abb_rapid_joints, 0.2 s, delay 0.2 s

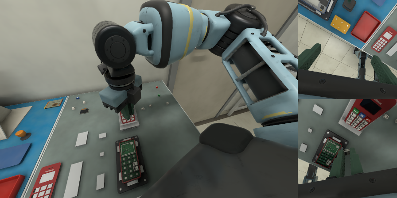R joints 149 34 -96 116 111 -88 55, 425 -113 139, 0 0 -100, 44 -90 0, 13. L joints 145 70 -80 113 -70 114 -131, 417 365 213, 0 0 -100, 0 -100 0, 110. Torso joints 297. Base. Head -35 43. Camera 215 -47 401, 60 -42 -68, -57 -82 0
T_ROB_R: MoveAbsJ [148.6,33.6,-96.5,116.4,111.4,-87.8,55.1], vmax, fine, tool0;
T_ROB_R: g_MoveTo 12.6;
T_ROB_L: MoveAbsJ [145.2,69.7,-79.8,113.4,-69.9,114.1,-131.2], vmax, fine, tool0;
T_ROB_L: g_MoveTo 110.0;
Set_torso [297.3];
Set_base [0.0,0.0,0.0];
Set_head [-34.9,43.0];

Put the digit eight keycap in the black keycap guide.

T_ROB_R: MoveAbsJ [149.3,31.0,-99.5,124.0,110.4,-81.5,80.4], vmax, fine, tool0;
T_ROB_R: g_MoveTo 9.3;
T_ROB_L: MoveAbsJ [144.9,69.8,-80.0,113.6,-70.1,113.7,-131.3], vmax, fine, tool0;
Set_torso [299.8];
Set_base [-0.1,0.2,0.0];
